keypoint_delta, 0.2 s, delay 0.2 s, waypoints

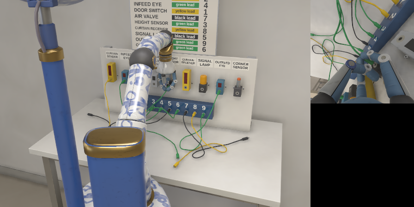R 41 569 1425, 2 100 6, 34 -6 94, 12, tips 0 28 100, 7 0 142, -7 -1 142. Base. Camera 781, -1 41 91, 100 2 0

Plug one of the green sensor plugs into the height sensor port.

R499498495509499527507494518t500500500i486499492m514499492 B500499500
